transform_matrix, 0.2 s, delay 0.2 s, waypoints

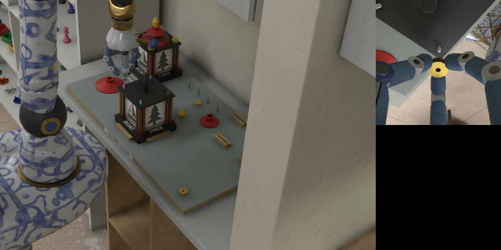R 359 128 194, 0 0 -100, -99 -13 0, 16, tips 0 -16 146, 14 8 146, -14 8 146. Base. Camera -397 -1144 1173, 49 62 -62, 81 -58 5
matrix: 0.126 -0.992 -0.001 0.359 -0.992 -0.126 0.004 0.128 -0.005 0.001 -1.000 0.194; gripper: 0.016; thumb: 0.000 -0.016 0.146; index: 0.014 0.008 0.146; middle: -0.014 0.008 0.146
base: 0.000 0.000 0.000

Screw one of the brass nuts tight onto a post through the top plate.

matrix: 0.126 -0.992 -0.003 0.360 -0.992 -0.126 -0.003 0.125 0.002 0.003 -1.000 0.188; gripper: 0.002; thumb: 0.000 -0.007 0.142; index: 0.004 0.001 0.140; middle: -0.003 0.001 0.140
